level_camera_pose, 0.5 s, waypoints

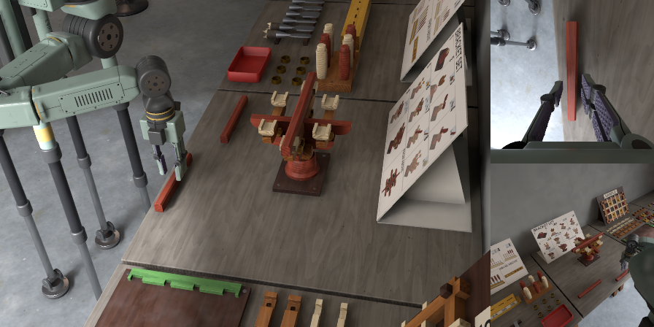R -247 887 1150, 0 100 1, 96 0 -28, 33. Base. Camera 939, -5 61 79, 100 8 0
R438722537500600501596500472033 B500500500

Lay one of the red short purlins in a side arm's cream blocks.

R438728537
